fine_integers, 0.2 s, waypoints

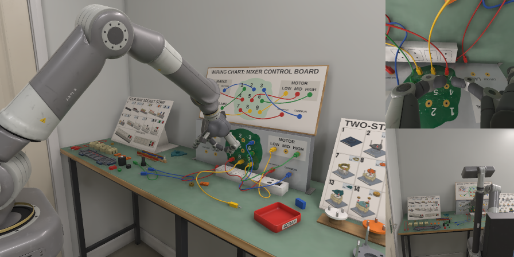R 790 0 108, 49 10 -86, -13 99 5, 8, tips 0 -19 158, 30 124 157, 0 13 158, -30 125 157. Base. Camera 47 -651 416, 65 73 -22, 75 -66 -1
78968,48,10763,-1537,26126,1063,831,0,-1862,15812,3034,12433,15658,0,1299,15824,-3034,12490,15666,0,0,0

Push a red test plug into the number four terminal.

76422,1449,10517,-638,26878,1190,1627,0,-2110,15793,3034,12421,15640,0,1904,15987,-3034,12561,15589,22,0,5
